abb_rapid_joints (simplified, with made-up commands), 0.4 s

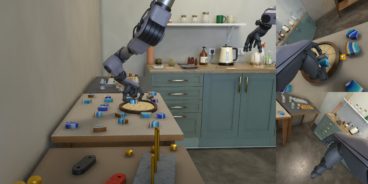R joints -32 43 136 16 -63 34, 344 -357 302, 0 0 -100, 100 0 0, 96, tips 15 -12 123, 26 105 124, 5 106 125, -16 106 122, -40 102 103. L joints -4 27 76 68 -71 -93, 331 370 52, 1 0 -100, -29 96 -1, 21, tips 15 -22 108, 23 -71 109, 5 -45 63, -12 -43 55, -28 -40 51. Torso joints 742. Base. Camera -933 742 375, 93 -30 -20, -30 -95 0
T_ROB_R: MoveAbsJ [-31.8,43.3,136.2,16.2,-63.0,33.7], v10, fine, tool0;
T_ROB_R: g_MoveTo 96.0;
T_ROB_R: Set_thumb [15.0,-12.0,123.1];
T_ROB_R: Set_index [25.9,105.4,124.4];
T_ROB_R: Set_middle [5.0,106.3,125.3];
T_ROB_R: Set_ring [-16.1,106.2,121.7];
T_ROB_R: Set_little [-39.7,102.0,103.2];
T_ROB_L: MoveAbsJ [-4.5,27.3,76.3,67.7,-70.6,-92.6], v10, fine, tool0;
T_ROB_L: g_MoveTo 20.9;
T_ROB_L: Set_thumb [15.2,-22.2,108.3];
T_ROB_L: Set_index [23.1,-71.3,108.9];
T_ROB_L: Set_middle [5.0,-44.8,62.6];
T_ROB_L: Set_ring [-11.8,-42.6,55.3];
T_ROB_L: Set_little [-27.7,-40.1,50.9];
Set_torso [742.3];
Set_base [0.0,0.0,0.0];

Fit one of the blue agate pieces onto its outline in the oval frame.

T_ROB_R: MoveAbsJ [-31.9,43.4,136.2,16.2,-62.8,33.9], v10, fine, tool0;
T_ROB_L: MoveAbsJ [4.9,15.9,71.1,49.8,-92.8,-116.4], v200, fine, tool0;
T_ROB_L: g_MoveTo 5.7;
T_ROB_L: Set_thumb [16.6,-29.6,106.1];
T_ROB_L: Set_index [23.2,-63.7,106.4];
T_ROB_L: Set_middle [5.0,-44.8,62.5];
T_ROB_L: Set_ring [-11.7,-42.7,55.2];
T_ROB_L: Set_little [-27.5,-40.1,50.9];
Set_base [0.1,0.0,0.0];
